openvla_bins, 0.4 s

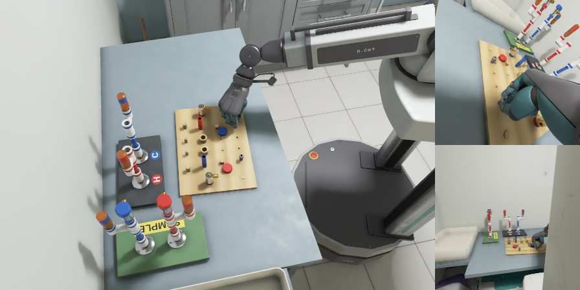R 62 -80 1180, 2 55 83, -55 70 -45, 6, tips 15 38 122, 23 62 123, 6 56 123, -8 31 75, -17 31 67. Base. Camera 1803, -2 -55 -84

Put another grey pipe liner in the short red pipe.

119 114 105 128 129 130 0 128 127 128 128 128 128 128 129 128 128 127 124 128 127 124 128 128 128
